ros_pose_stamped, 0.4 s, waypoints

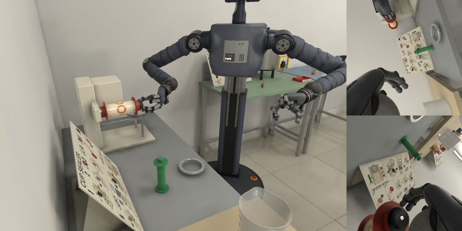R 489 -387 241, 68 -73 0, 69 64 -33, 47, tips 15 16 124, 24 77 125, 6 77 125, -10 40 66, -22 39 60. L 499 240 246, 94 -3 -35, -2 99 -12, 58, tips 15 -10 124, 24 -83 125, 7 -83 125, -10 -40 66, -21 -39 59. Base. Camera 1432 78 634, -87 -29 -40, -30 95 -2
right_pose: {position: {x: 0.4888, y: -0.3872, z: 0.2410}, orientation: {x: 0.168, y: 0.686, z: -0.388, w: 0.593}}
right_gripper: {position: 0.0466}
right_thumb: {thumb_x: 0.0152, thumb_y: 0.0158, thumb_z: 0.1242}
right_index: {index_x: 0.0238, index_y: 0.0774, index_z: 0.1252}
right_middle: {middle_x: 0.0058, middle_y: 0.0773, middle_z: 0.1250}
right_ring: {ring_x: -0.0098, ring_y: 0.0400, ring_z: 0.0662}
right_little: {little_x: -0.0216, little_y: 0.0387, little_z: 0.0599}
left_pose: {position: {x: 0.4986, y: 0.2397, z: 0.2455}, orientation: {x: -0.042, y: 0.821, z: -0.046, w: 0.567}}
left_gripper: {position: 0.0584}
left_thumb: {thumb_x: 0.0147, thumb_y: -0.0097, thumb_z: 0.1245}
left_index: {index_x: 0.0240, index_y: -0.0830, index_z: 0.1251}
left_middle: {middle_x: 0.0066, middle_y: -0.0832, middle_z: 0.1251}
left_ring: {ring_x: -0.0099, ring_y: -0.0402, ring_z: 0.0656}
left_little: {little_x: -0.0210, little_y: -0.0391, little_z: 0.0595}
base: {forward: 0.0000, left: 0.0000, turn_left: 0.000}

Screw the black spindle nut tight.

right_pose: {position: {x: 0.4886, y: -0.3879, z: 0.2404}, orientation: {x: 0.163, y: 0.689, z: -0.391, w: 0.588}}
right_gripper: {position: 0.0408}
right_thumb: {thumb_x: 0.0152, thumb_y: 0.0198, thumb_z: 0.1242}
right_index: {index_x: 0.0238, index_y: 0.0739, index_z: 0.1252}
right_middle: {middle_x: 0.0068, middle_y: 0.0743, middle_z: 0.1250}
right_ring: {ring_x: -0.0099, ring_y: 0.0400, ring_z: 0.0659}
right_little: {little_x: -0.0214, little_y: 0.0387, little_z: 0.0599}
left_pose: {position: {x: 0.4982, y: 0.2397, z: 0.2458}, orientation: {x: -0.042, y: 0.821, z: -0.046, w: 0.567}}
left_gripper: {position: 0.0588}
left_thumb: {thumb_x: 0.0147, thumb_y: -0.0098, thumb_z: 0.1245}
left_middle: {middle_x: 0.0066, middle_y: -0.0834, middle_z: 0.1251}
left_ring: {ring_x: -0.0099, ring_y: -0.0401, ring_z: 0.0653}
left_little: {little_x: -0.0216, little_y: -0.0391, little_z: 0.0596}
base: {forward: -0.0001, left: -0.0001, turn_left: 0.000}
